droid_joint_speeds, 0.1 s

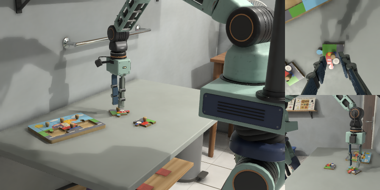R joints 16 64 -6 72 7 45 -88, 605 -197 804, 0 -1 -100, 91 -41 0, 36. Torso joints 405. Base. Camera -263 1051 1303, 49 -82 -30, -85 -52 3

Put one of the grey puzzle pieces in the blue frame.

[0.00, 0.11, 0.01, -0.04, 0.00, -0.07, 0.01, 0.74, 0.000, 0.000, 0.000, 0.00]
